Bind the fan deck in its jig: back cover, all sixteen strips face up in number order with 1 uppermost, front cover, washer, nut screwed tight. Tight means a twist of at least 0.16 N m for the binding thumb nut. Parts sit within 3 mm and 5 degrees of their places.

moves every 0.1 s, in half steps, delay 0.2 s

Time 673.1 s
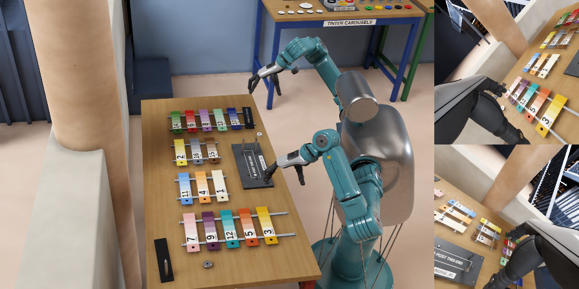C537 R557745668500600500401500512096t515488623i521606624m504606625e614725724 L566758547500600500599500488096t515512623i521394624m504394625e621757498

hold
B505500501
B518501502
B534503503
B544503504
B546503505
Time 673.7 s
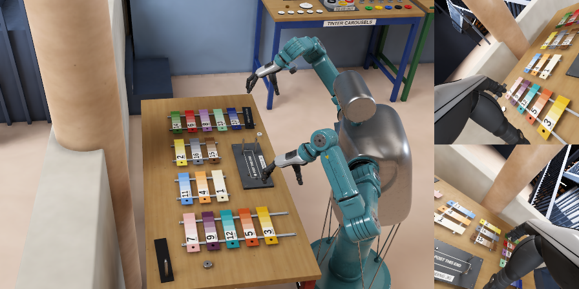C537 R547745667500600500401500511096t515488623i521606624m504606625e606725724 L557758546500600500599500489096t515512623i521394624m504394625e614757498

B538503504
B523502502
hold
hold
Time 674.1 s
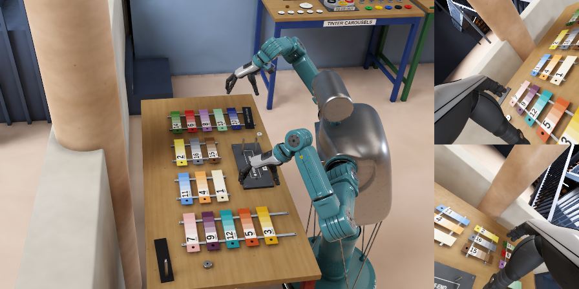C537 R532746667500600500401500510096t515488623i521606624m504606625e588725724 L543759546500600500599500490096t515512623i521394624m504394625e599758498

hold
hold
hold
hold
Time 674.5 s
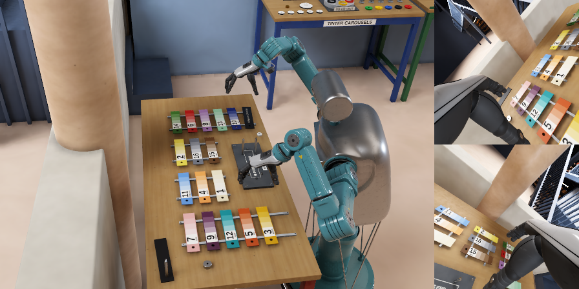C537 R533745667500600500401500510096t515488623i521606624m504606625e589725724 L544758546500600500599500490096t515512623i521394624m504394625e599757498

hold
E497507
E486527
E474550
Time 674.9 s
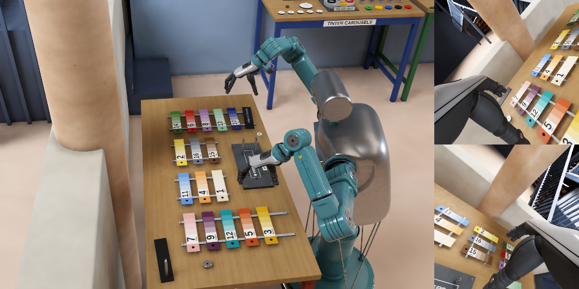C537 R533745667500600500401500510096t515488623i521606624m504606625e589725724 L544758546500600500599500490096t515512623i521394624m504394625e599757498

E467562
E473552
hold
hold
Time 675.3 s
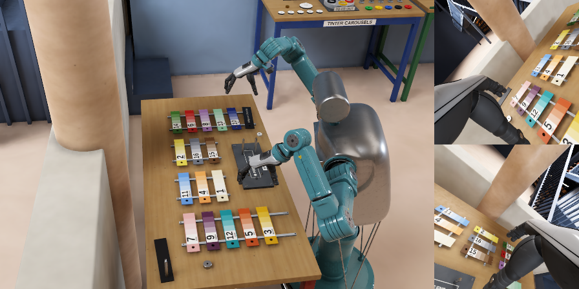C537 R533745667500600500401500510096t515488623i521606624m504606625e589725724 L544758546500600500599500490096t515512623i521394624m504394625e599758498

hold
hold
hold
hold
hold
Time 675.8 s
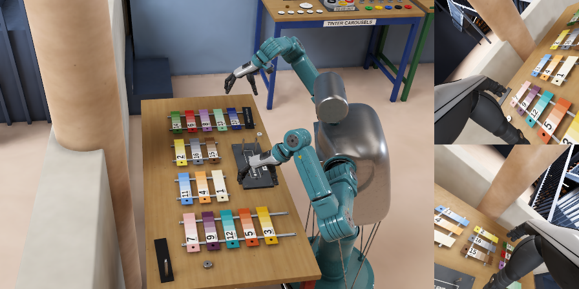C537 R533745667500600500401500510096t515488623i521606624m504606625e589725724 L544758546500600500599500490096t515512623i521394624m504394625e599757498

Lm500502500
Li498500500m500519499
Li496500500m500544485
Li495500500m501555462
Lm502541456
Li498500500m502518469
Lm501504487
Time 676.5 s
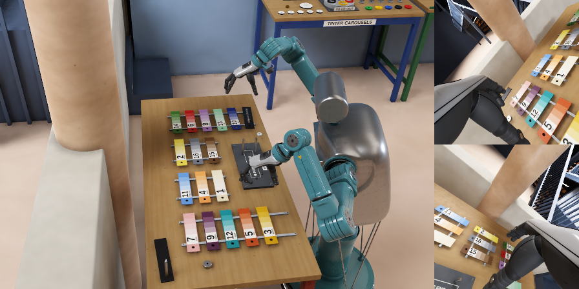C537 R533745667500600500401500510096t515488623i521606624m504606625e589725724 L544758546500600500599500490076t515512623i517395624m505447600e599757498

Lm500501494
Lm500500495
L498498500
L492492499500500502500
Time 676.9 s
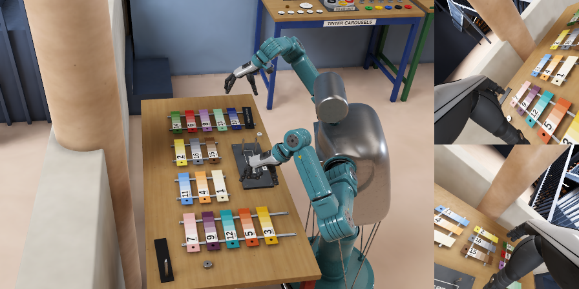C537 R533745667500600500401500510096t515488623i521606624m504606625e589725724 L544758546500600500599500490072t515512623i516395624m506456576e599757498

L481484496503498506500
L469472491503498510500
L455460489503496512500
L442450486503496514500
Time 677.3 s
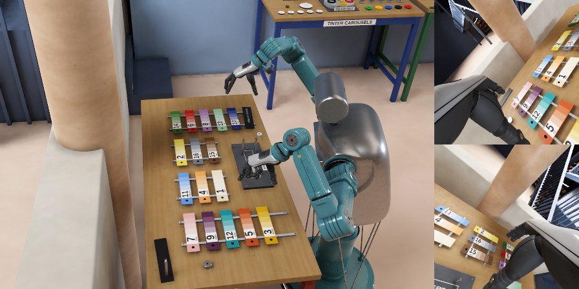C537 R533745667500600500401500510096t515488623i521606624m504606625e589725724 L541756545497600501600503491072t515512623i516394624m506456574e598756498

L434442483506494517500e468482517
L425438476506492519500e460482522
L417438470506492519500e458484524
L408440467504490520500e455482529
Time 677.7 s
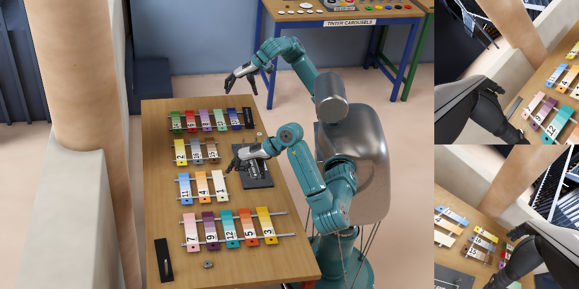C537 R533745667500600500401500510096t515488623i521606624m504606625e589725724 L528745542487599505599514494072t515512623i516394624m506456574e592752502

L404446462504488520500e449484533
L401456458506488517500e449488535
L399472452505486514500e446492540
L398492450503486508500e444496544
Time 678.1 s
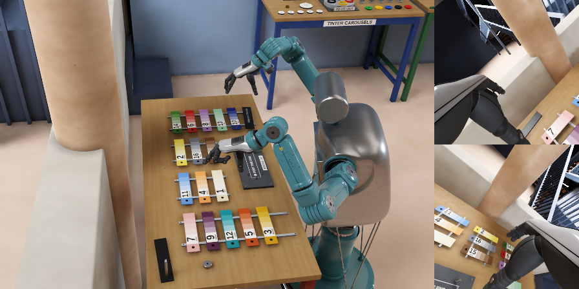C537 R533745667500600500401500510096t515488623i521606624m504606625e589725724 L505731533473596508596527503072t515512623i516394624m506456574e581749509

L402514450502486504500e446502544
L405536452500484500500e446508546
L411560453499484494500e452516545
L419582458499486490500e452516543
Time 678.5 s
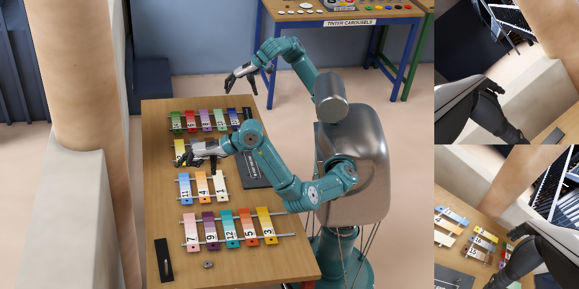C537 R533745667500600500401500510096t515488623i521606624m504606625e589725724 L485733523470595507595529514072t515512623i516394624m506456574e570748519

L430596465499488486500e456522543
L441608472496490482500e460520540
L456610480496492480500e468520540
L468612485496494478500e472524539
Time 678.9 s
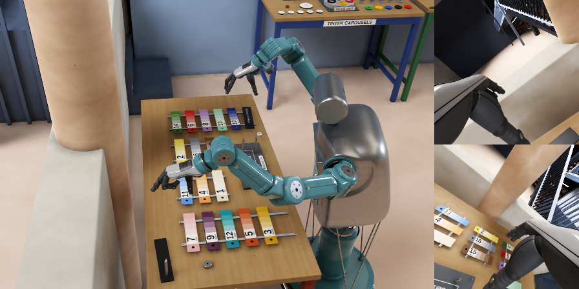C537 R533745667500600500401500510096t515488623i521606624m504606625e589725724 L471750516478597505596520521072t515512623i516394624m506456574e560752529

L475606493496498480500e475522533
L486592497496498482500
L494570499497498486500
L498552500497500488500
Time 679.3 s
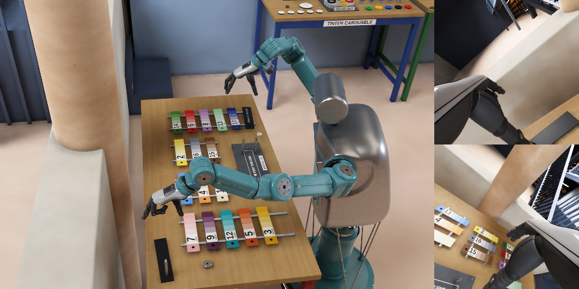C537 R533745667500600500401500510096t515488623i521606624m504606625e589725724 L465775513494600502597505524072t515512623i516394624m506456574e555756535

L496532500
L498512502
hold
hold
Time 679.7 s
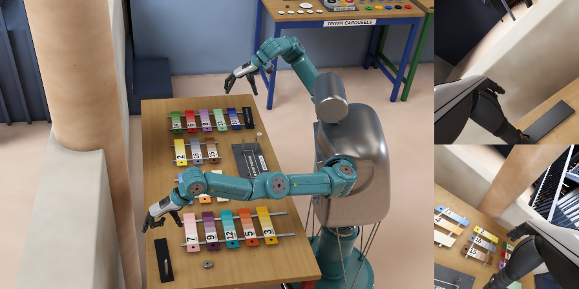C537 R533745667500600500401500510096t515488623i521606624m504606625e589726724 L465783513500600500597500524072t515512623i516394624m506456574e554758537

hold
L500500500
R500502498498500500500
R501504492494500497500
R504508483487500493500
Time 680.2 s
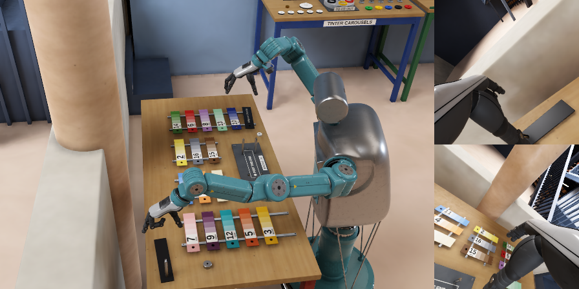C537 R533745667500600500401500510096t515488623i521606624m504606625e589726724 L465783513500600500597500524072t515512623i516394624m506456574e554759537

R507514473481498490500e496504502
R510516465472500487500e497506506
R515518454464500482500e495510507
R519516446457502476500e491516509
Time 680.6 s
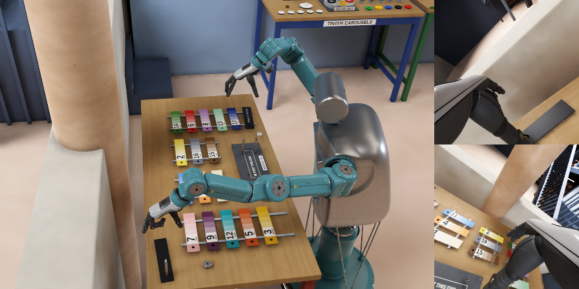C537 R534747662505599489401506509096t515488623i521606624m504606625e588727725 L465783513500600500597500524072t515512623i516394624m506456574e554758537

R522512439451504471500e489518509
R527502435444508464500e489520511
R531492432437512458500e489524513
R531480430433516451500e489524513
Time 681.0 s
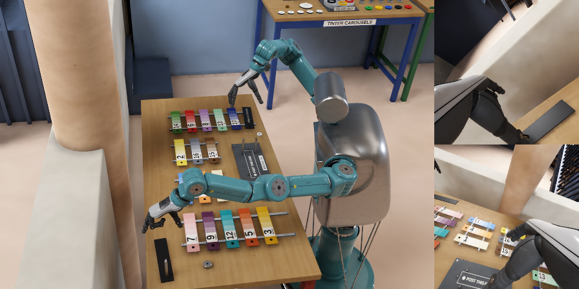C537 R540750647525584453405531505096t515488623i521606624m504606625e586730727 L465783513499600500597500524072t515512623i516394624m506456574e554758537

R529464433430518441500e487528513
R524448439427522431500e486534516
R511434453426526421500e490532517
R497422466425528413500e490534517
